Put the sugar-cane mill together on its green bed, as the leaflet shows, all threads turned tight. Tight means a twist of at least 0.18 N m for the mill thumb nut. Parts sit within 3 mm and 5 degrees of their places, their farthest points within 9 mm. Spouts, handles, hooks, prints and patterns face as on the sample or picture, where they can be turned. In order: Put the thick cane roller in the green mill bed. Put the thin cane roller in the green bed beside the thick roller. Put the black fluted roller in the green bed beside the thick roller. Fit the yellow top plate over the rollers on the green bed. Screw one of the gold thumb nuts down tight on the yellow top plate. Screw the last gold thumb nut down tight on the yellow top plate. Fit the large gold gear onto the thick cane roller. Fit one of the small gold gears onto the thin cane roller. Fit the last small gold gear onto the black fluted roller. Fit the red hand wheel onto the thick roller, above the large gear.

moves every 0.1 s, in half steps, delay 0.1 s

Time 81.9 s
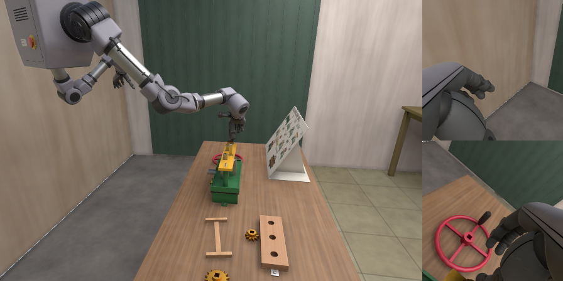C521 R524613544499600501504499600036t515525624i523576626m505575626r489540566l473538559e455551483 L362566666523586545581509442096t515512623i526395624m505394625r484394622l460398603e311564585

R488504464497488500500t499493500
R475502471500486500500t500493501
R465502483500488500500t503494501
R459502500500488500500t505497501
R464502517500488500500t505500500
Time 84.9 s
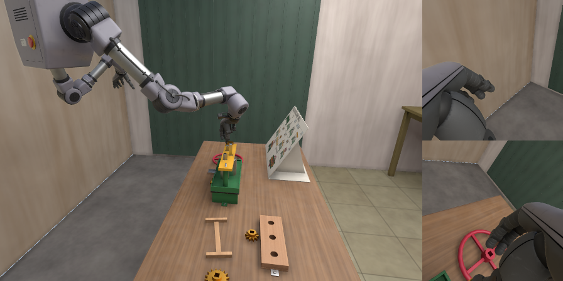C521 R515613545499600500472500596039t519521624i523576626m505575626r489540566l473538559e455551485 L362566665523586545581509442096t515512623i526395624m505394625r484394622l460398603e311564585

R536498488t495497501
R525500474t497495501
R512500466t499494501
R497502465
R484502468t501495500
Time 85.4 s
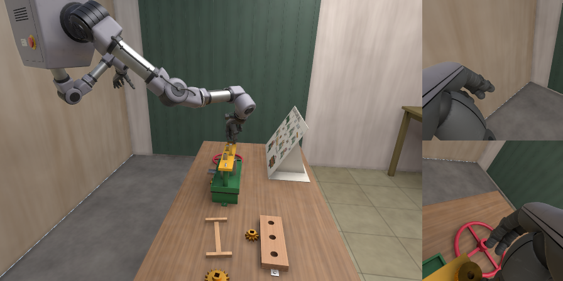C521 R522613540500600500472500596040t512520624i523576626m505575626r489540566l473538559e461545488 L362566665523586545581509442096t515512623i526395624m505394625r484394622l460398603e311564585

R471502481t503496500
R465502495
R467500512t504501500
R472500523t503503500
R485500533t502505500
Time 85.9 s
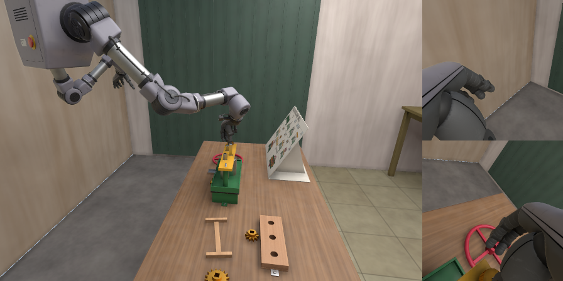C521 R515613538500600500472500596048t515512624i523576626m505575626r489540566l473538559e456551478 L362566665523586545581509442096t515512623i526395624m505394625r484394622l460398603e311563585

R502500537t500507500
R517498536t499508500
R526496531501498499500t496511500
R518486527t495512499
R508478520t490514499
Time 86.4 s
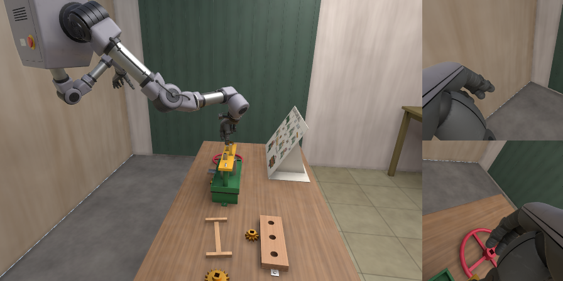C521 R515614544499600499472501596048t527512625i523576626m505575626r489540566l473538559e456550486 L362566665523586545581509442096t515512623i526395624m505394625r484394622l460398603e311564585

R510474493t488508499
R510478461t496499500
R518492440t499495500
R522506438
R514518459
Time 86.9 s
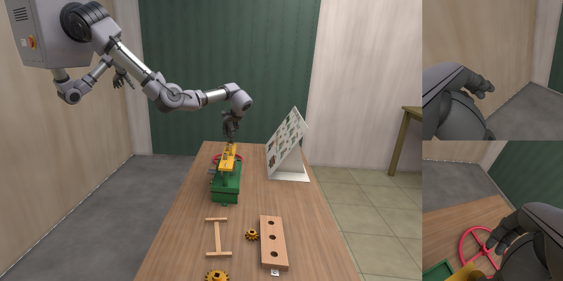C521 R518609539500600500471500596039t514521624i523576626m505575626r489540566l473538559e458549480 L362566665523586545581509442096t515512623i526395624m505394625r484394622l460398603e311564585

R503522486
R499518501
R500512503
R501508499
hold
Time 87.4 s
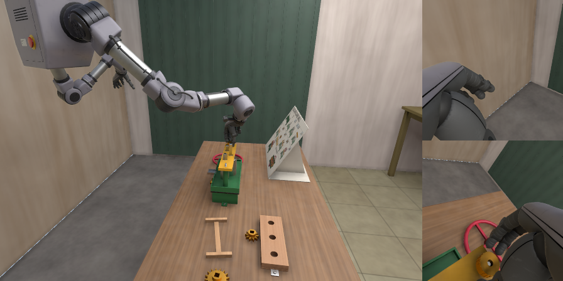C521 R520614534500600500471500596042t515518624i523576626m505575626r489540566l473538559e459548479 L362566665523586545581509442096t515512623i526395624m505394625r484394622l460398603e311564585

R500500500
Rt500501500i500497499m500497499
Rt500505500i499494499m500494499
hold
Ri500496500m500495500
Rt500503500i500496500m500496500
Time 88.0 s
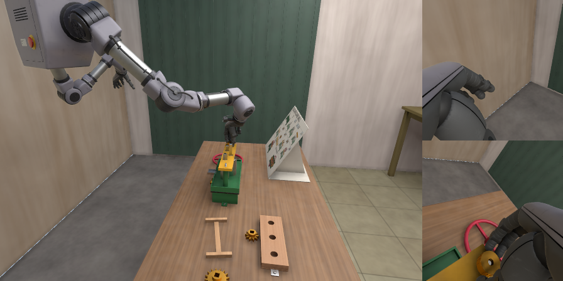C521 R520614534500600500471500596033t515522624i523571625m505570625r489540566l473538559e459548479 L362566665523586545581509442096t515512623i526395624m505394625r484394622l460398603e311564585

Rt500503500m500496500
Rt500503500i500496500m500496500
Rt500503500i500496500m500496500
Rt500499500m500496500
Rt501500500i500501500m500499500
Rt501515496i500494498m500494497r500500499l500500499
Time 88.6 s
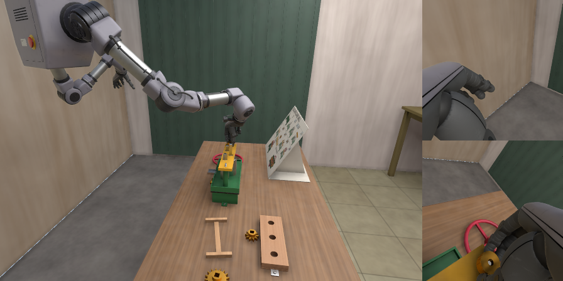C521 R520614534500600500471500596025t515524624i522565625m505563625r489540566l473538559e459548479 L362566665523586545581509442096t515512623i526395624m505394625r484394622l460398603e311564585

Rt503530490i499487496m500488494r500500497l500500497
Rt504538484i499482494m500483492
Rt505536485m500483492r500500497l500500498
Rt505536484i498481493m500482491r500500497l500500498
Rl500500498
Rt507536484m500482492r500500497l500500498
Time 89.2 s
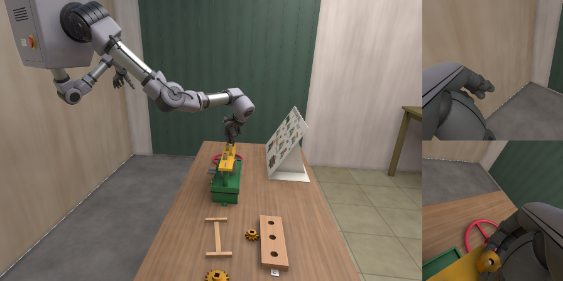C521 R520614534500600500471500596019t513529624i522564625m505563625r489540561l473538556e459548479 L362566665523586545581509442096t515512623i526395624m505394625r484394622l460398603e311564585

R500500500500506500500
R500500500500530500500r500501497l500501498
R500500500500556500500
R500500500500568500500
R503500500501568499500t509536484i499483494m500480491r500501499l500501499
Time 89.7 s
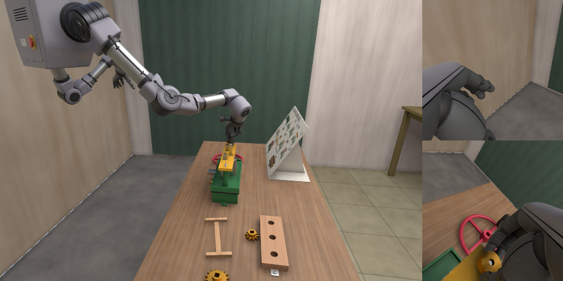C521 R520614534500600500492500600020t512528624i522563625m505564625r488541557l473538553e455551473 L362566665523586545581509442096t515512623i526395624m505394625r484394622l460398603e311563585

R506498500501552499500
R507498499500534497500t516536484m500479490r500501499l500501499
R507498499499526499500
R503498500500498500500t519536483l500501499
R503498500500490500500
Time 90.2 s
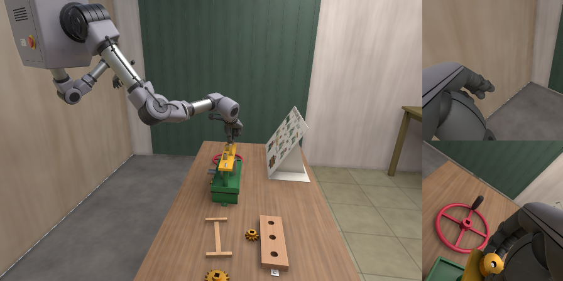C521 R519614534500600500533500595018t506529623i522561624m505564626r488543556l472540551e447556466 L362566665523586545581509442096t515512623i526395624m505394625r484394622l460398603e311564585

Rt519537483m500479489
hold
hold
R501498499500514500500t518538482
R501498499500524500500
